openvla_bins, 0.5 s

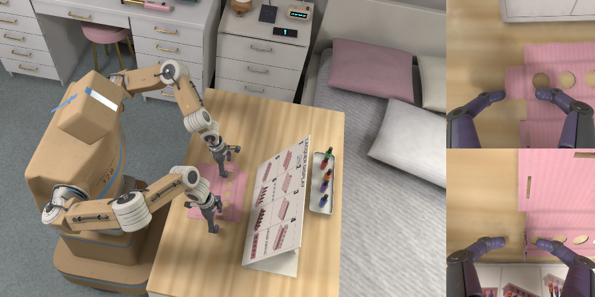R -15 262 1510, 29 56 77, 17 -83 54, 47, tips 0 -32 130, 0 32 130. L 21 75 1657, 29 58 76, -16 81 -56, 45, tips 0 31 129, 0 -31 131. Base. Camera 1404, 5 -57 -82

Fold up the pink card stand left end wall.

128 136 134 118 126 126 96 128 128 128 128 128 128 131 124 127 116 125 127 97 128 128 128 128 128 128 128 128 128
